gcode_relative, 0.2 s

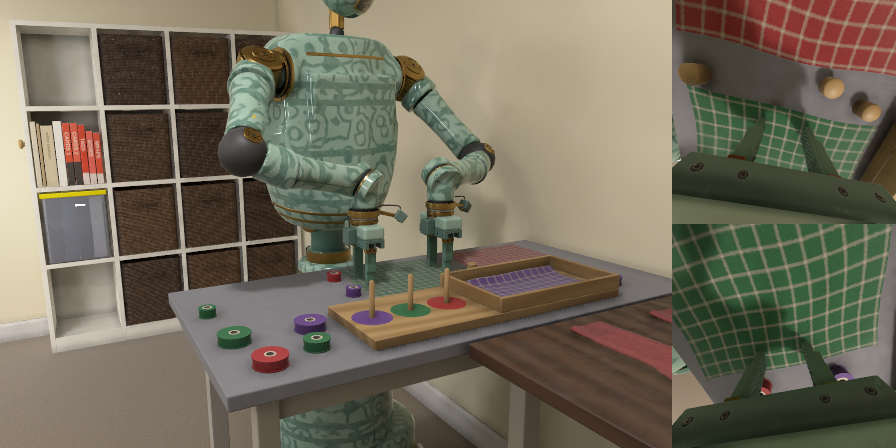R 297 -139 797, 0 -1 -100, 95 -31 0, 50. L 353 53 798, 0 -1 -100, 95 -30 0, 50. Base. Camera 1175 -952 1155, -75 63 -20, 64 76 -2

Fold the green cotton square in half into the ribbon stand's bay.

T1 G91 G1 X-0.5 Y0.5 Z-2.1
T2 G91 G1 X0.0 Y-0.3 Z-2.2
